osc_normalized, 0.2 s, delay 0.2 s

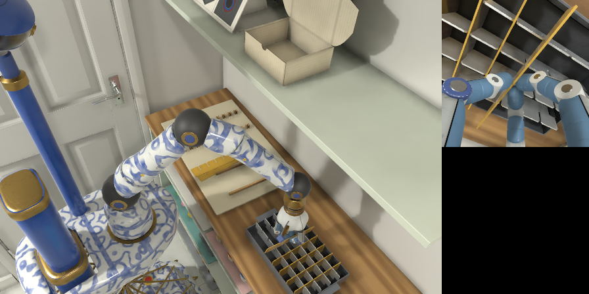R 436 -349 77, 1 -5 -100, 11 99 -4, 4, tips 0 -12 145, 7 5 144, -8 5 144. Base. Camera -97 -723 1126, 41 57 -72, 80 -60 -1

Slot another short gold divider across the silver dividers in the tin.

[0.001, -0.003, -0.027, 0.000, 0.000, 0.000, 0.97, 0.000, 0.000, 0.000, 0.000, 0.000, 0.000, 0.000, 0.000, 0.000, 0.000, 0.000, 0.000]
